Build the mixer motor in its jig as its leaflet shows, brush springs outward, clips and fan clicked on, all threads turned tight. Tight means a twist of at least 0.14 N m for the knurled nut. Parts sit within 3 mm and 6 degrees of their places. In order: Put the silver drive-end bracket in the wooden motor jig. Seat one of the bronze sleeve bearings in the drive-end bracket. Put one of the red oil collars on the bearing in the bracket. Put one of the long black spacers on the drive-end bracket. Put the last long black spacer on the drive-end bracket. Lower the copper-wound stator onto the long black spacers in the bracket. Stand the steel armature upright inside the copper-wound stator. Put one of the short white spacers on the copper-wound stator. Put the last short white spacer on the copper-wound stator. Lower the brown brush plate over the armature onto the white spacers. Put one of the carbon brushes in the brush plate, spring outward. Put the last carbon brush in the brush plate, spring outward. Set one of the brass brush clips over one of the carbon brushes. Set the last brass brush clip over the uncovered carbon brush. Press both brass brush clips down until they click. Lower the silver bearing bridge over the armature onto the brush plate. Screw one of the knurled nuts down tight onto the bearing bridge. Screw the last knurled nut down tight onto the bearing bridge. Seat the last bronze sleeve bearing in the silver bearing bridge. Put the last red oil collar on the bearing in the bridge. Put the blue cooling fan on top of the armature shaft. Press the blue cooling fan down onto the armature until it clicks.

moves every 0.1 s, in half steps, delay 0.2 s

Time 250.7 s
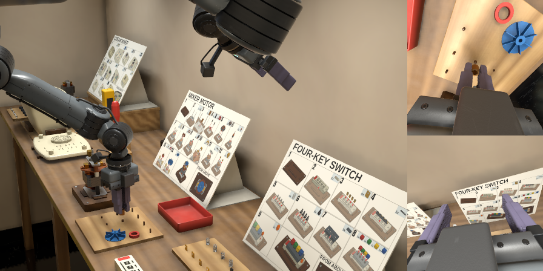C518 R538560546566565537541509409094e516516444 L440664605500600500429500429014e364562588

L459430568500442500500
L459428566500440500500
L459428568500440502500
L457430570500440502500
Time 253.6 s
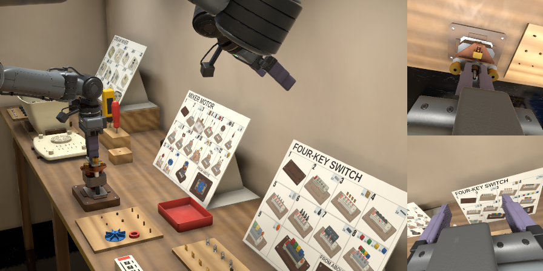C518 R538560546566565536541509409094e516516444 L414642647500600501544501410014e364563576

L500502500500500500510
L500502500500500500507
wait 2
L500500500
hold
L500492500
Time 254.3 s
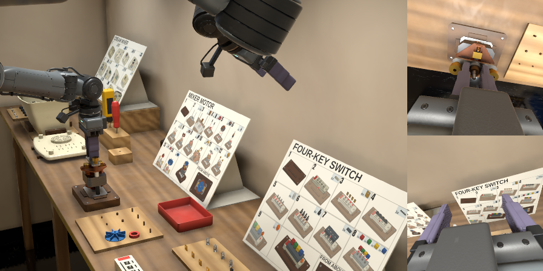C518 R538560546566565536541509409094e516516444 L414643647500600501544501410021e364563576

L500476500
L502460494
L509448484500502500500
L522460463500504500500
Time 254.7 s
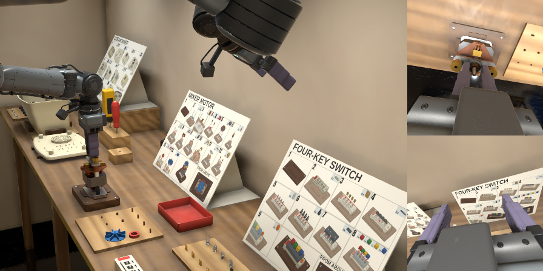C518 R538560546566565536541509409094e516516444 L414638646500600501544501410021e364563574

L539488436498508500500
L546516418498510502516
L550532414500510500500
L548544418500510500500
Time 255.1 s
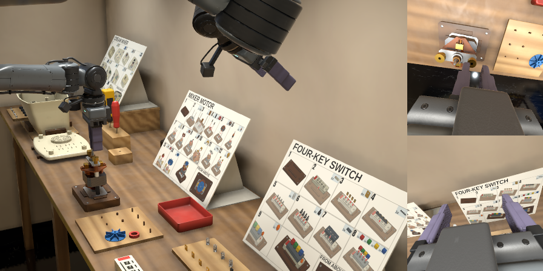C518 R538560546566565536541509409094e516516444 L422634634500600500540500408021e361563569

L546552418500510500500
L546556420500508500500
L544558422498508498500
L546556424498510498500
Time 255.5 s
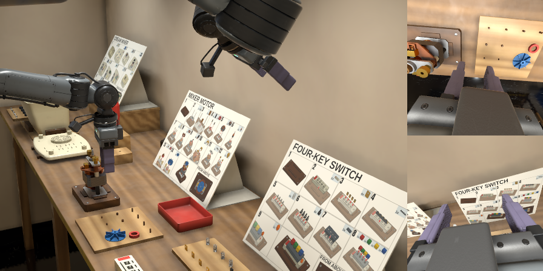C518 R538560546566565536541509409094e516516444 L433647613499600501532501405037e358563572

L546556422500510500500
L546556422500508500500
L544556422500508498500
L541552428500510498500
